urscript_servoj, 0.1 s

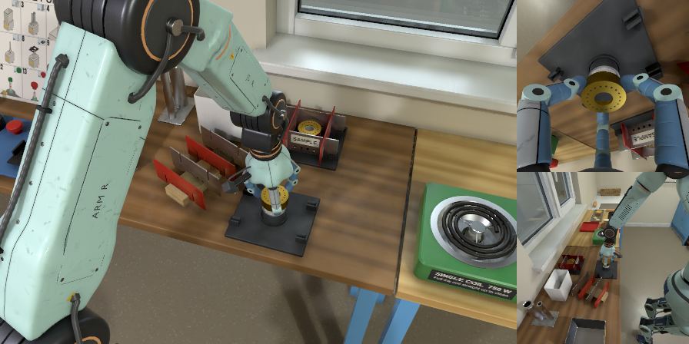R joints -8 25 115 -9 25 -33, 455 59 895, 13 -3 -99, 65 75 7, 51, tips 0 -32 146, 29 17 146, -30 17 146. Torso joints 277. Base. Camera -11 -336 1624, 50 47 -73, 67 -74 -2
servoj([-0.1474, 0.4390, 2.0044, -0.1530, 0.4404, -0.5731])
rq_move(164)
set_thumb([0.000, -0.032, 0.146])
set_index([0.029, 0.017, 0.146])
set_middle([-0.030, 0.017, 0.146])
set_torso([0.277])
set_base([0.000, 0.000, 0.0000])

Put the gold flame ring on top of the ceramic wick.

servoj([-0.1455, 0.4464, 2.0004, -0.1426, 0.4390, -0.5836])
rq_move(191)
set_thumb([0.000, -0.019, 0.142])
set_index([0.013, 0.007, 0.140])
set_middle([-0.013, 0.008, 0.140])
